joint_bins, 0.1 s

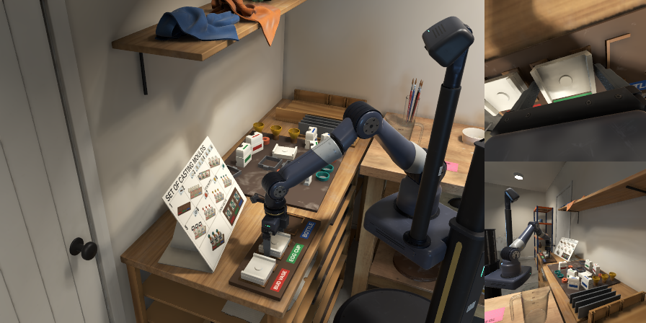R joints -75 55 61 0 64 45, 205 552 38, -1 -1 -100, 51 -86 1, 110. Torso joints 511. Base. Camera -743 1324 1050, 72 -49 -50, -57 -82 -1

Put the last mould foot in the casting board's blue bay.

128 126 126 128 132 128 255 128 128 128 128
